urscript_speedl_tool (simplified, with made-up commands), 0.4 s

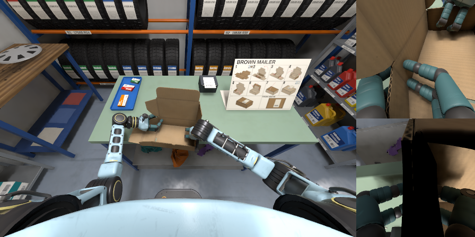R 100 605 313, 4 92 39, -99 -1 12, 7, tips 19 -10 109, 19 12 109, -19 12 109, -19 -11 109. L -95 582 372, 88 42 21, 16 17 -97, 0, tips 19 -12 120, 19 -23 129, -19 -20 129, -19 -8 122. Base. Head 0 55. Camera 1490, 0 82 58, 100 0 0

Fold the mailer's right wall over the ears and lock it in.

right: speedl(in_tool([-0.001, -0.002, 0.000, 0.00, 0.00, 0.00]), a=5)
right: rq_move(255)
right: set_thumb([0.000, 0.022, -0.026])
right: set_index([0.000, -0.043, -0.041])
right: set_middle([0.000, -0.039, -0.042])
right: set_ring([0.000, 0.038, -0.041])
left: speedl(in_tool([0.000, -0.001, 0.001, 0.00, 0.00, 0.00]), a=5)
left: rq_move(255)
left: set_thumb([0.000, 0.000, 0.000])
left: set_index([0.000, 0.000, 0.000])
left: set_middle([0.000, 0.000, 0.000])
left: set_ring([0.000, 0.000, 0.000])
set_base([0.000, 0.000, 0.000])
set_head([0.00, 0.00])
